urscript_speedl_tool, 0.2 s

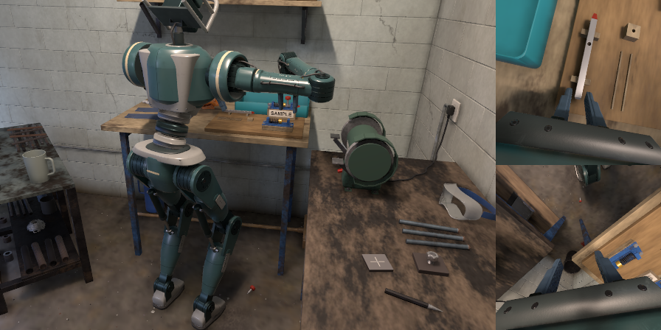R 183 429 1541, 8 99 10, -78 0 63, 60. L -118 552 1968, 41 91 -8, -18 0 -98, 25. Base. Camera 1424, 1 41 91, 100 -2 0

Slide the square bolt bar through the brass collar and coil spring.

speedl(in_tool([0.000, 0.000, 0.000, 0.00, 0.00, 0.00]), a=5) # right
rq_move(115) # right
speedl(in_tool([0.003, 0.001, 0.018, 0.00, 0.00, 0.00]), a=5) # left
rq_move(198) # left
set_base([0.000, 0.000, 0.00])
